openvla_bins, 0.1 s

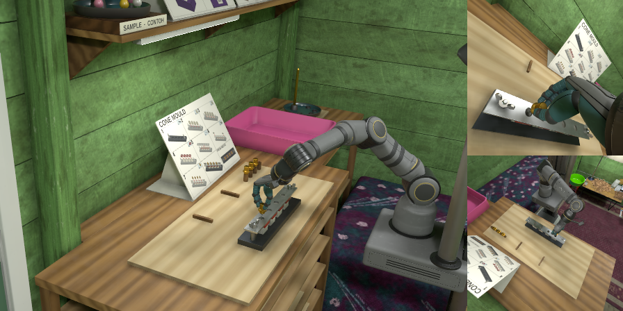R 86 148 1544, -5 92 39, -67 -32 67, 11, tips 14 27 104, 18 50 105, 4 51 105. Base. Camera 854, 5 -92 -39

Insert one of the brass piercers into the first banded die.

128 130 129 128 128 128 0 128 128 128 128 128 128 128 128 128 128 128 128
